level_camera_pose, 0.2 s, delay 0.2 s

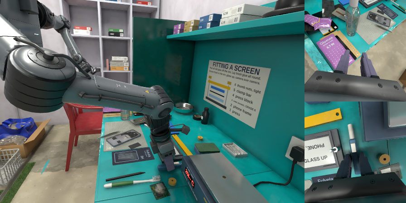R 81 415 508, 28 96 7, 24 0 -97, 25. L -319 300 1014, 61 68 -41, -56 0 -83, 32. Base. Camera 1185, 1 31 95, 100 -4 0
R520604377528596507524500403025 L420575503561568459444500417032 B500500500

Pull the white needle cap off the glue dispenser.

R520603377559579515524500403025
